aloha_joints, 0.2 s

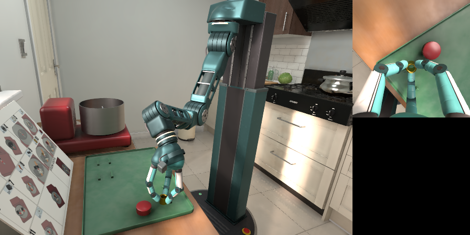R joints -20 30 80 42 -92 100, 539 250 38, 18 11 -98, 25 -97 -6, 19, tips 0 -18 152, 15 9 152, -15 9 153. Torso joints 614. Base. Camera 824 664 445, -58 -75 -31, -80 60 4
[-0.347, 0.532, 1.390, 0.731, -1.606, 1.747, 0.13, 0.000, -0.018, 0.152, 0.015, 0.009, 0.152, -0.015, 0.009, 0.153, 0.614, 0.000, 0.000, 0.000]

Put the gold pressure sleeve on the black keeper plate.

[-0.347, 0.548, 1.434, 0.734, -1.652, 1.789, 0.03, 0.000, -0.010, 0.149, 0.006, 0.003, 0.147, -0.005, 0.003, 0.147, 0.614, 0.000, 0.000, 0.000]
